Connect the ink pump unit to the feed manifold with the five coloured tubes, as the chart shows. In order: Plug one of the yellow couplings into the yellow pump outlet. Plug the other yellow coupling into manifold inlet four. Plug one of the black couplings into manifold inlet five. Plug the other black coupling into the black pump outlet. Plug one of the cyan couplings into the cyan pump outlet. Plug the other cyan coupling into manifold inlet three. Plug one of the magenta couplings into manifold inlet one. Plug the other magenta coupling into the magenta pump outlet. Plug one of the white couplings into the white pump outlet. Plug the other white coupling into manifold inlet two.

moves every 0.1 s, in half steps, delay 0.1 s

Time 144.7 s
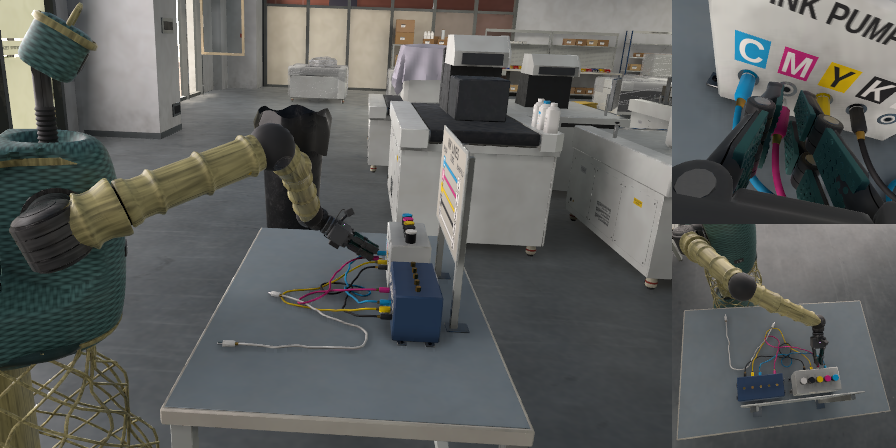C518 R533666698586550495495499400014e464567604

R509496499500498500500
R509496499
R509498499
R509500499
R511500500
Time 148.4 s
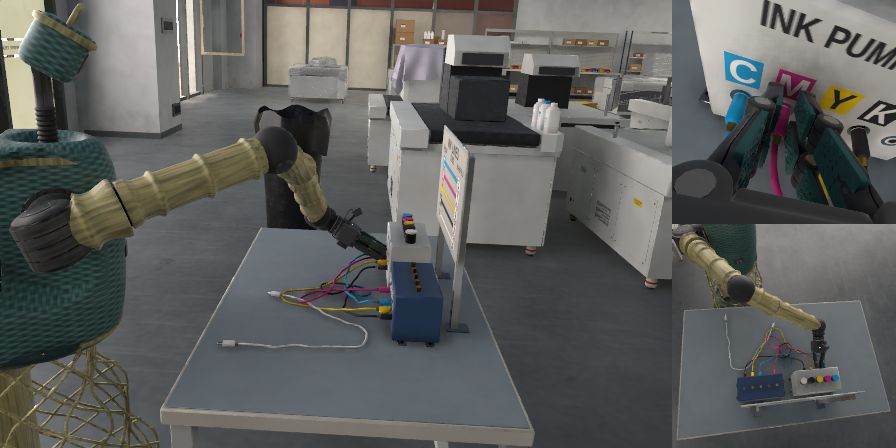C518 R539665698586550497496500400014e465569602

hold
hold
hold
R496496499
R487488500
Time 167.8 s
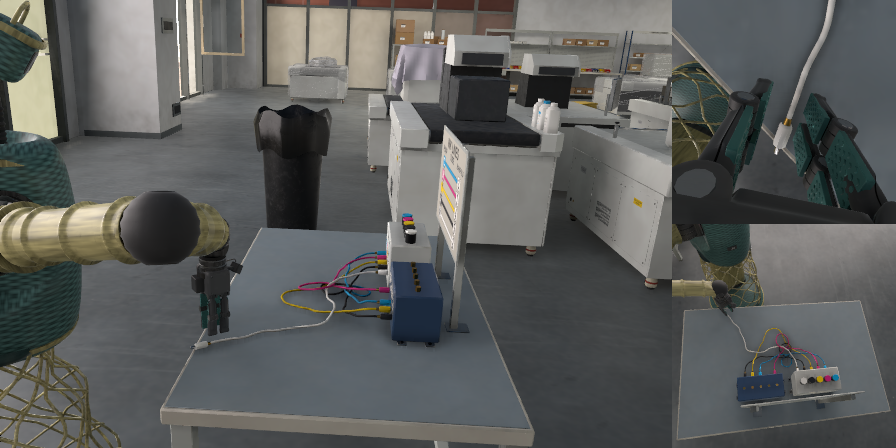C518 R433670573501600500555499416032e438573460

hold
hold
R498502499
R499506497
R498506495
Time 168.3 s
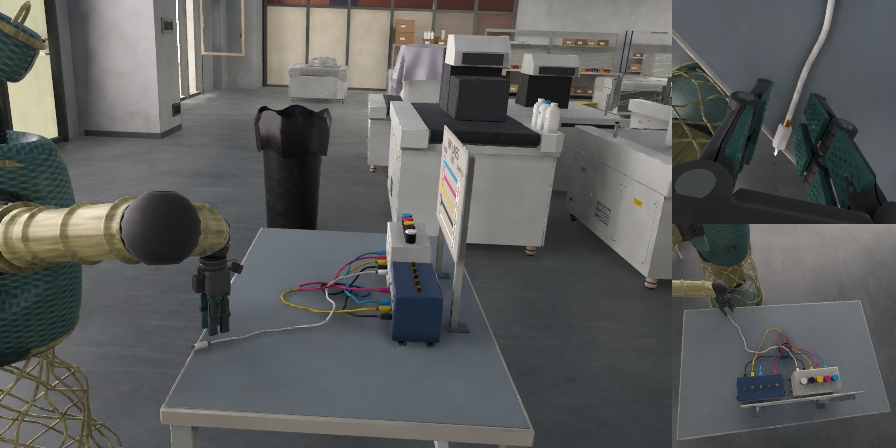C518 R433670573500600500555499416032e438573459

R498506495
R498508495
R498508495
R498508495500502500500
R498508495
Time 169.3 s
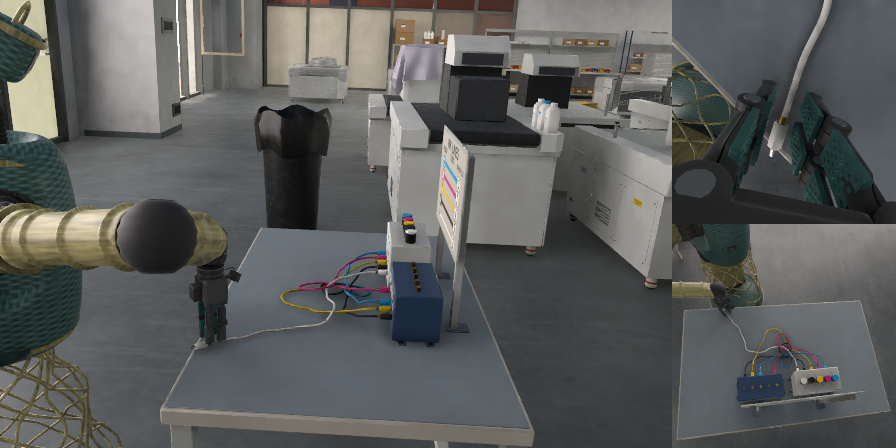C518 R432674570500600500554500416023e437575457

R494506498
R495506496
R495508496
R495508496
R495508496
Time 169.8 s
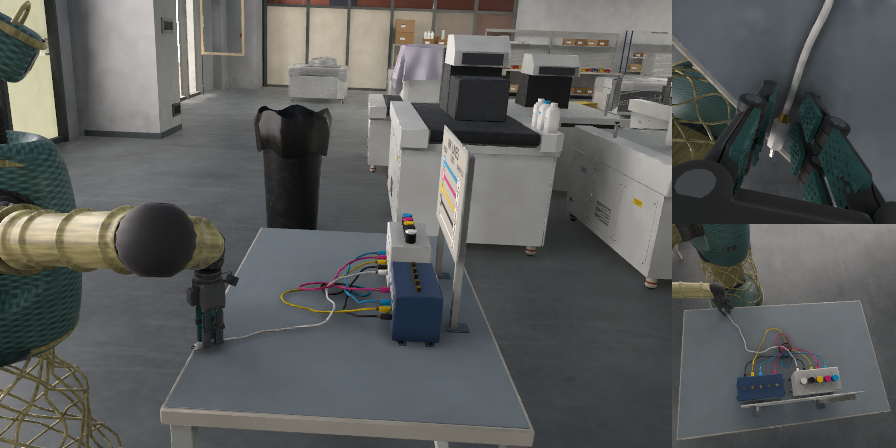C518 R431677569500600500554500416023e437577456

R495508496
R495508496
R495508496
R494508498
R499500502
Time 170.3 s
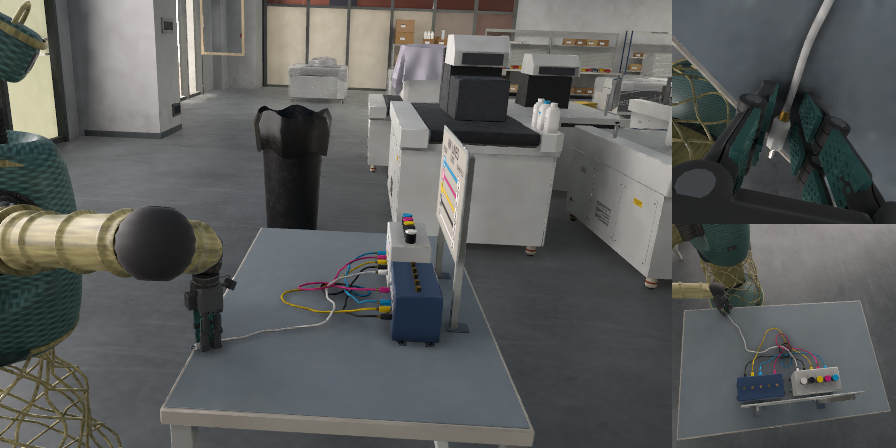C518 R430679568501600500554500416023e436578456

hold
hold
hold
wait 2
R500500500500500500490
R500500500500500500490
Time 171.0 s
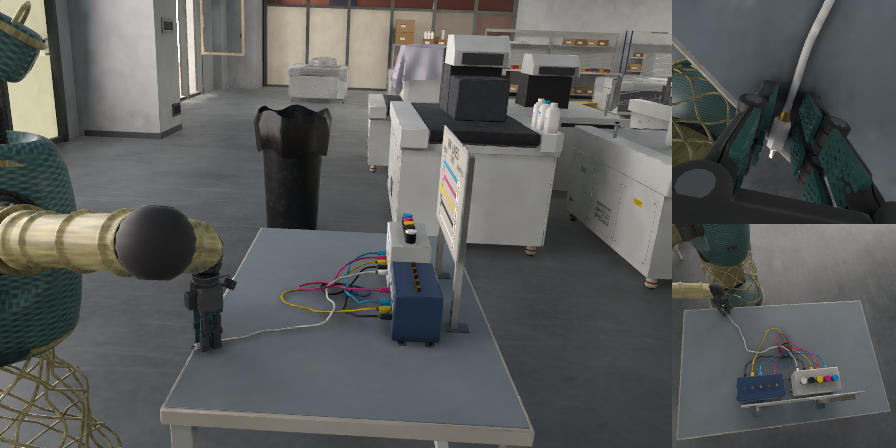C518 R430679568500600500554499416023e436577456

R497500501500500500477
hold
R500498500
hold
hold
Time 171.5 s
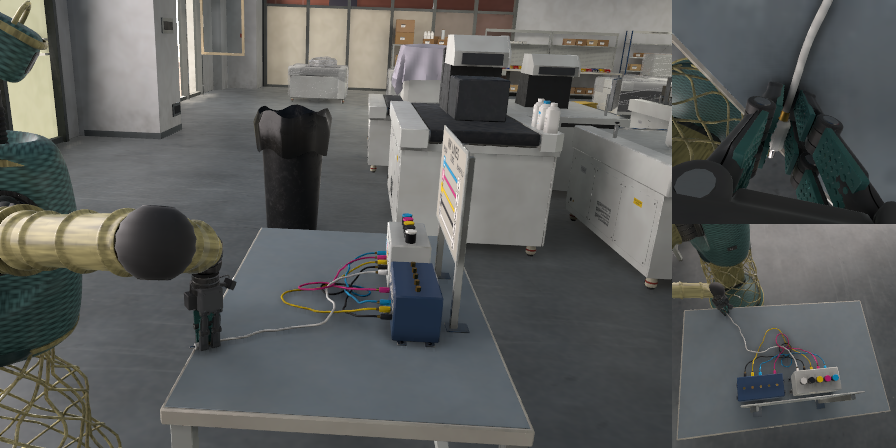C518 R430678568500600500554500416013e436577456

R499500502
hold
hold
hold
R502486501
R505470504
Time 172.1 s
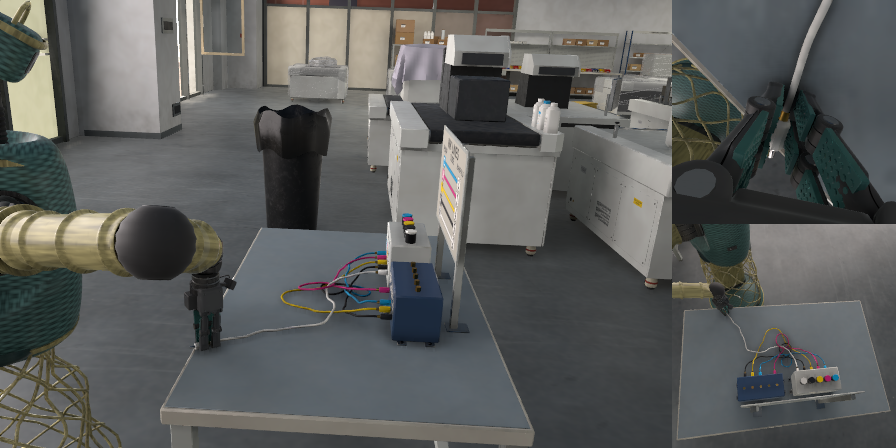C518 R430679568500600500554500416013e436577456

R520448514
R540434525500498500500
R560436540500486500500
R574448549500470500500e519476541
R579460551500456500500e524486545
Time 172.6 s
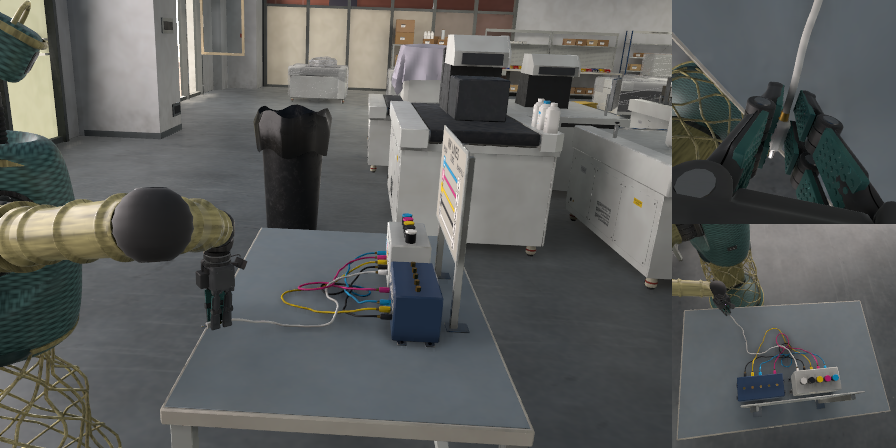C518 R438665573500600500558500418013e436570458

R578472548500448500500e526492546
R574480547501442498500e526496546
R572484546501438496500e525500548
R570488546501438498500e524504543
R569490543501436498500e524506545
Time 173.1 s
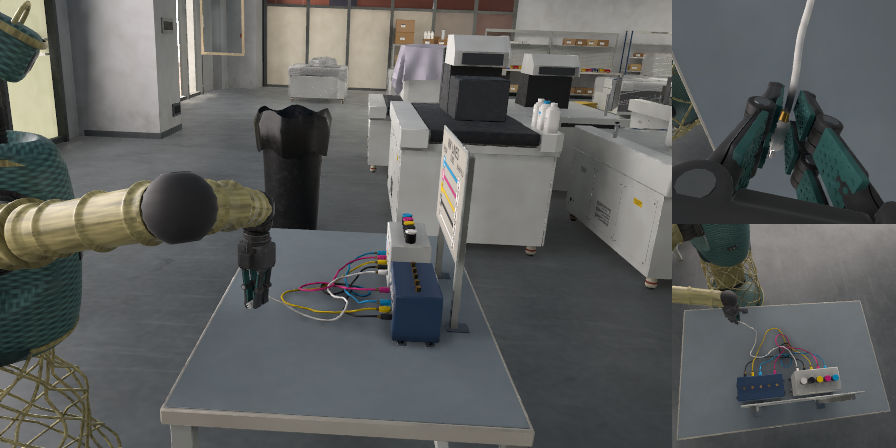C518 R459657586500600500590500456013e443568471

R567494542501436498500e523506543
R566494542501436498500e522510543
R566496542501436498500e522514543
R566500540499436497500e522514544
R566500540500434496500
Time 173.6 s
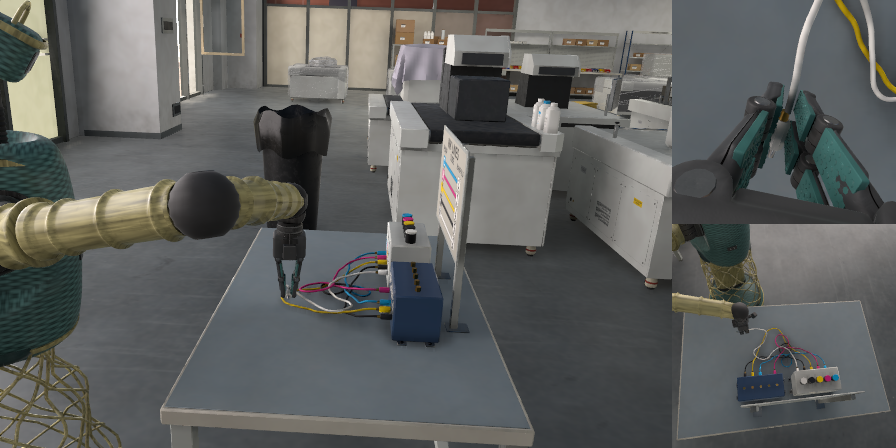C518 R477655598499600500599501515013e450570484

R566500540501434496500
R564502539501434498500
R567506538501436498500
R571508539499436497500
R571512539499436497500
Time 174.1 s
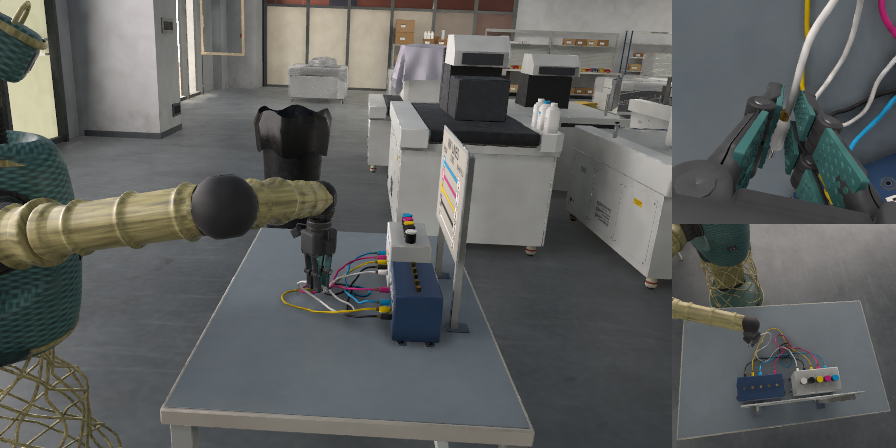C518 R496656608500600500572500570014e455575497

R573514540499438497500
R576518537501440498500
R577524535501444498500
R576530531500450496500
R564534524500466496500
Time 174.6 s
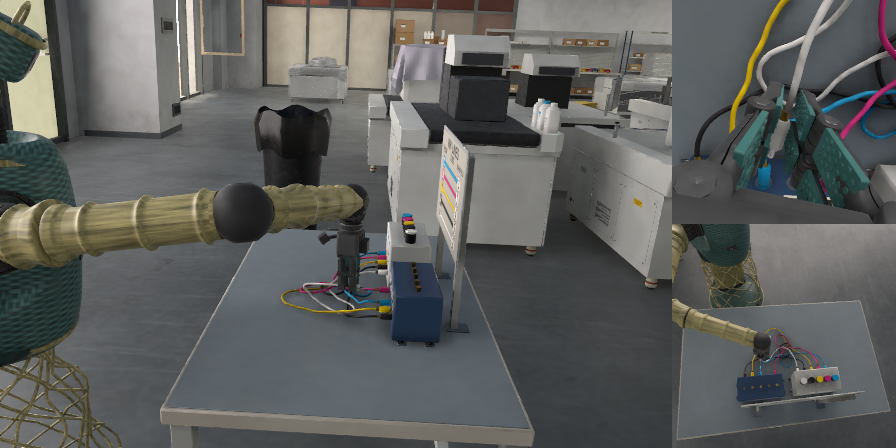C518 R516660619499600500522500598014e460582514

R550532514499484497500
R532526506501494498500
R518518503
hold
R503502499
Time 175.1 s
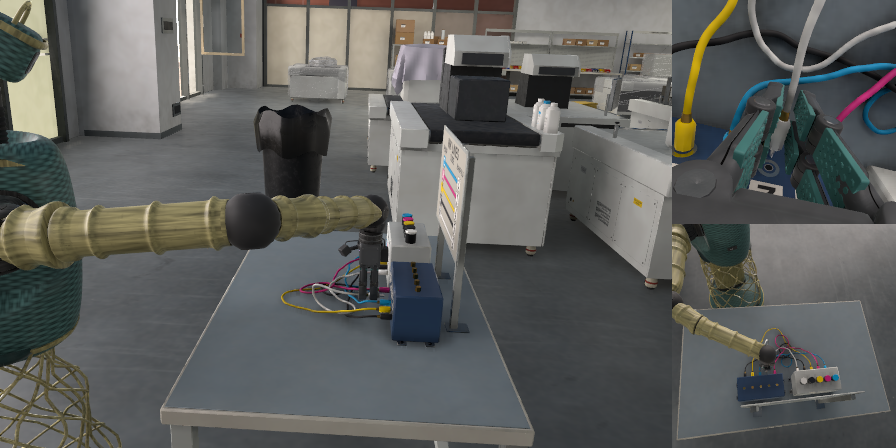C518 R528668622500600500505500600014e462589523

hold
hold
hold
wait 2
R501498503
R505498504
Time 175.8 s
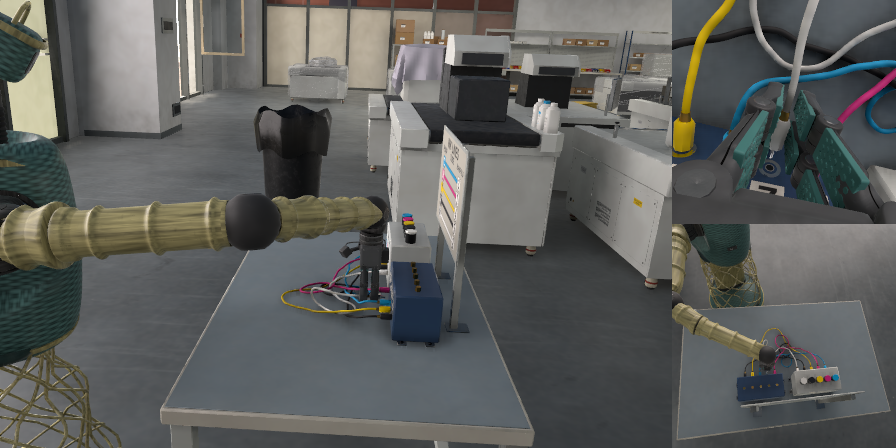C518 R529668622501600500505500600013e462589523

R507498503
R509498504
R509498504
R510498502
R511498500
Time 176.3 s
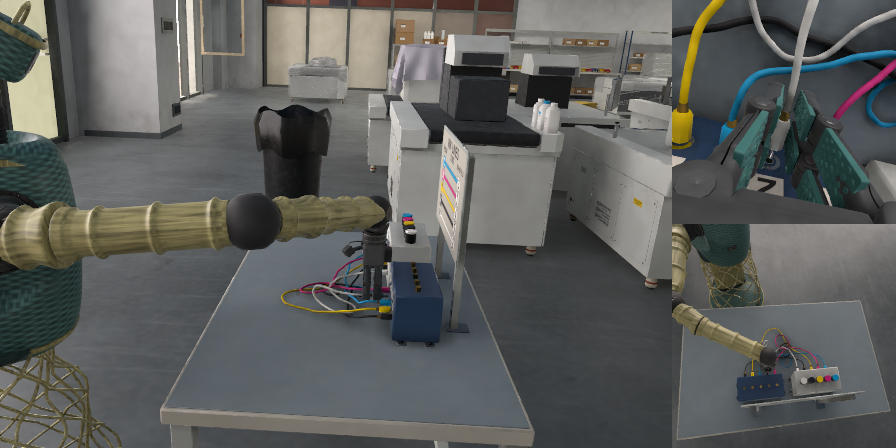C518 R531668623500600500505500600013e462590525

R511498500
R511500500
R513498500
R513498499
R515498499
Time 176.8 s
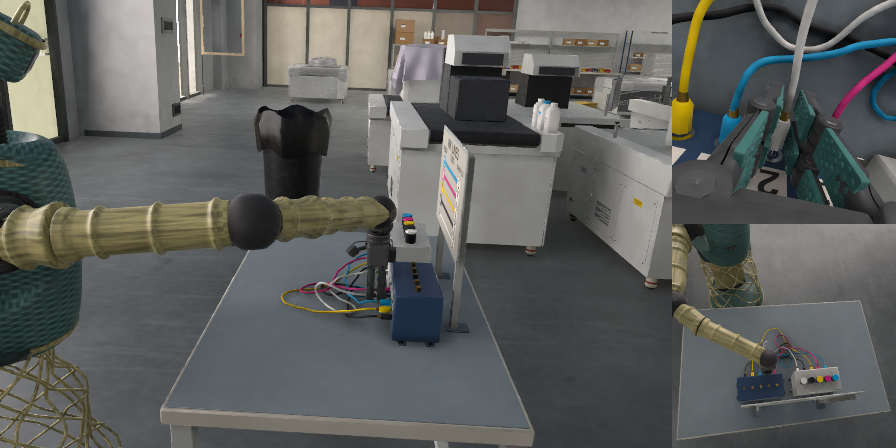C518 R533668623500600500505500600013e462591527

R515498499
R517498500
R520498499
R519498501
R520498499
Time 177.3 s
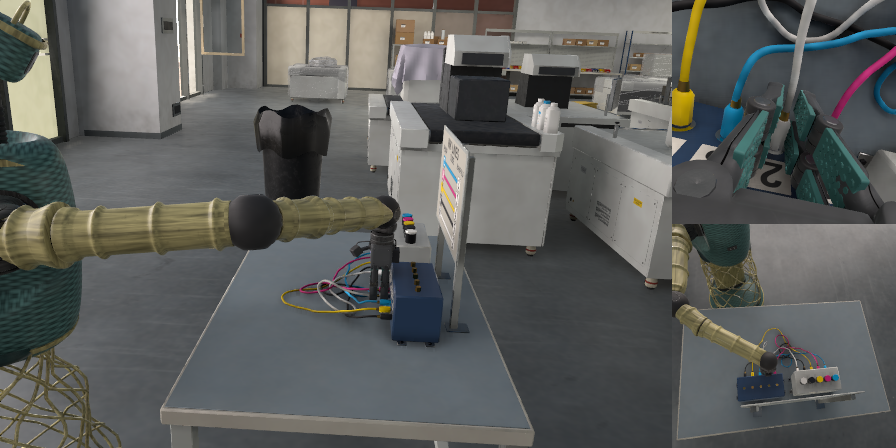C518 R535668623499600500505500600013e462591529

R523498500
R502502501500500500500
R502502501501500496500
hold
R502500501
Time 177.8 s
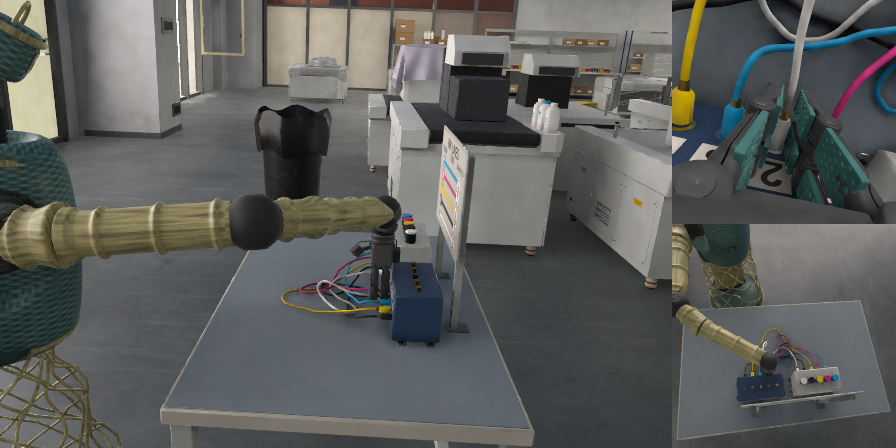C518 R535668623499600500506500600013e462591528

hold
hold
R497498501499498497500
R496498500
R496498500501500498500
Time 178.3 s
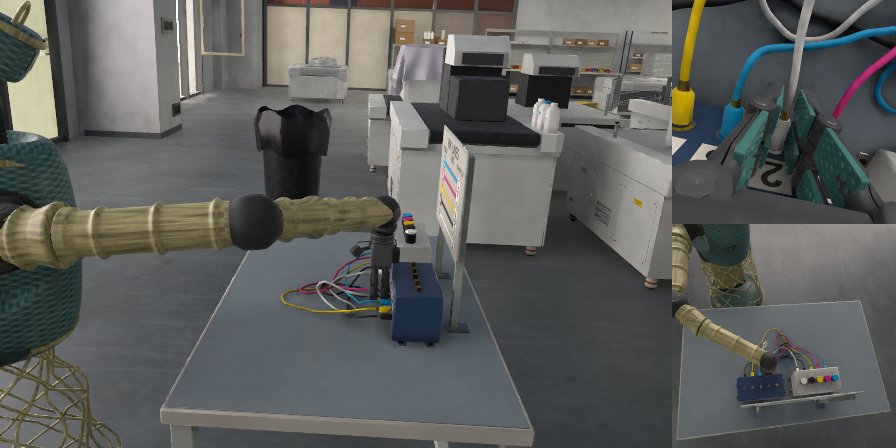C518 R535668623500600500505500600013e462591528

hold
hold
R497498501
hold
hold
hold
R500498500
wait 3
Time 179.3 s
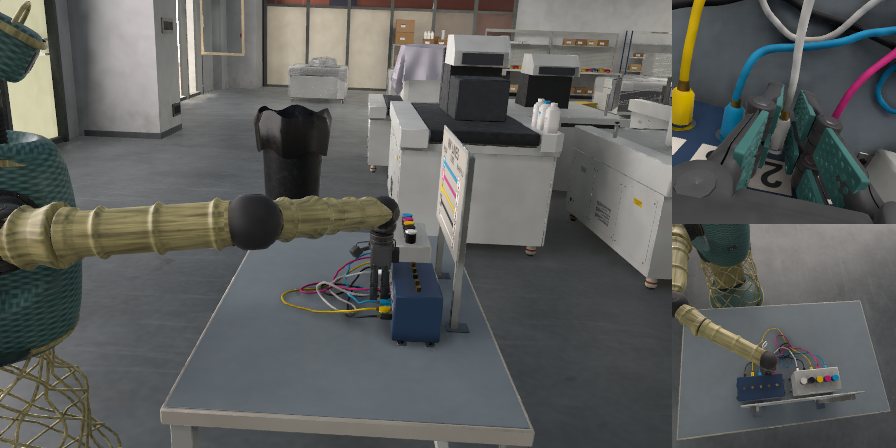C518 R535668623500600500505500600013e462591528

R499500502500500500519
hold
hold
hold
R496496499
R489486500499500497500
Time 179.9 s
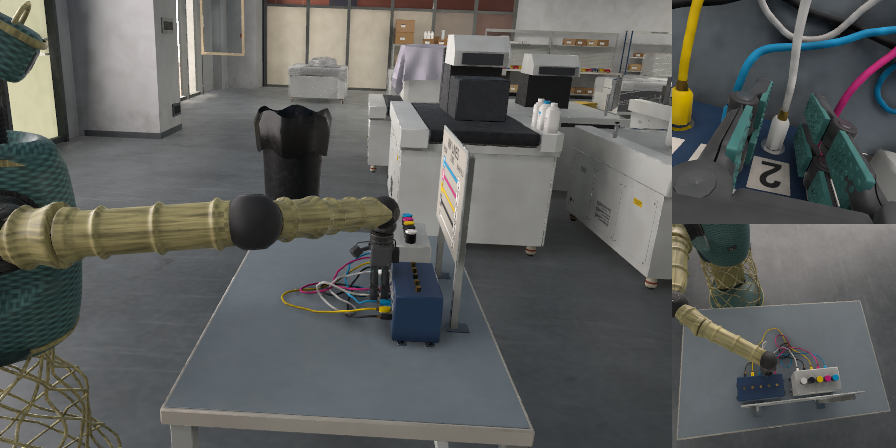C518 R535668623500600500505500600033e462591528

R480472501500500496500
R470456501500500487500
R459448502498500476500
R452444503498500465500
R449446504498500459500
